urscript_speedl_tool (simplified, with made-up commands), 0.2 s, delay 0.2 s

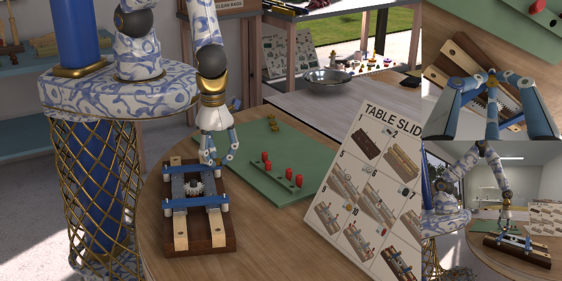R -11 582 1131, 1 100 0, 38 0 -92, 18, tips 0 -16 146, 15 8 147, -15 10 146. Base. Camera 1426, -2 42 91, 100 4 0

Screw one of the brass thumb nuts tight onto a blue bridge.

speedl(in_tool([0.005, -0.004, 0.001, -0.01, 0.03, 2.04]), a=5)
rq_move(249)
set_thumb([0.000, 0.000, 0.000])
set_index([0.000, 0.000, 0.000])
set_middle([0.000, 0.000, 0.000])
set_base([0.000, 0.000, 0.00])
